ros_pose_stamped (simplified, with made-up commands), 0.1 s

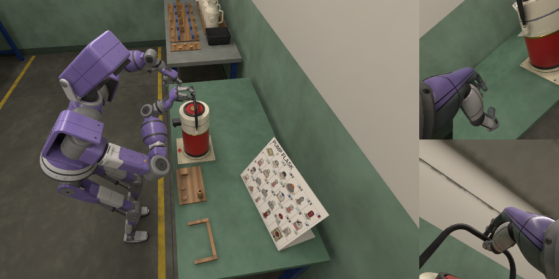R 499 104 412, 98 3 -18, 18 0 98, 8, tips 15 36 124, 24 59 126, 6 60 125, -11 43 55. L 401 430 232, 1 0 -100, -98 18 -1, 28, tips 17 -17 106, 16 -76 108, 6 -44 74, -10 -40 66. Base. Camera 448 -817 1122, 10 66 -75, 99 -14 0
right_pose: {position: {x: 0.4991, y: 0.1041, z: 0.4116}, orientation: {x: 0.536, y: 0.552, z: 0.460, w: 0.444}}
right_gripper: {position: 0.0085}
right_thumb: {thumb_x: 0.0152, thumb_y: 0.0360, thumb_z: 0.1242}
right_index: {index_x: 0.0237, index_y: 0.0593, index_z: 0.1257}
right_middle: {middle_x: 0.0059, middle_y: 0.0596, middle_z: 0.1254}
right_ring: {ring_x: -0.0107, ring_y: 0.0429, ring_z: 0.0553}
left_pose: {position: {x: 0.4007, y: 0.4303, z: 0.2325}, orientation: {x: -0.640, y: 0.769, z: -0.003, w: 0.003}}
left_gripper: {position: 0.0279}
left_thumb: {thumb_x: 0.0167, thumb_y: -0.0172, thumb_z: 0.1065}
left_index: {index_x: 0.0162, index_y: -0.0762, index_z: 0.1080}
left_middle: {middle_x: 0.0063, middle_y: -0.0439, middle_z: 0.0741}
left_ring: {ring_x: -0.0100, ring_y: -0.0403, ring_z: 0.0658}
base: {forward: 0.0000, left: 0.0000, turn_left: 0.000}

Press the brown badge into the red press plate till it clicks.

right_pose: {position: {x: 0.4990, y: 0.1039, z: 0.4076}, orientation: {x: 0.537, y: 0.552, z: 0.459, w: 0.444}}
right_gripper: {position: 0.0000}
right_thumb: {thumb_x: 0.0168, thumb_y: 0.0524, thumb_z: 0.1182}
right_index: {index_x: 0.0220, index_y: 0.0494, index_z: 0.1222}
right_middle: {middle_x: 0.0058, middle_y: 0.0504, middle_z: 0.1212}
right_ring: {ring_x: -0.0103, ring_y: 0.0425, ring_z: 0.0557}
left_pose: {position: {x: 0.4007, y: 0.4303, z: 0.2327}, orientation: {x: -0.640, y: 0.769, z: -0.003, w: 0.004}}
left_thumb: {thumb_x: 0.0167, thumb_y: -0.0169, thumb_z: 0.1063}
left_middle: {middle_x: 0.0063, middle_y: -0.0439, middle_z: 0.0737}
left_ring: {ring_x: -0.0100, ring_y: -0.0406, ring_z: 0.0651}
base: {forward: 0.0000, left: 0.0001, turn_left: 0.000}
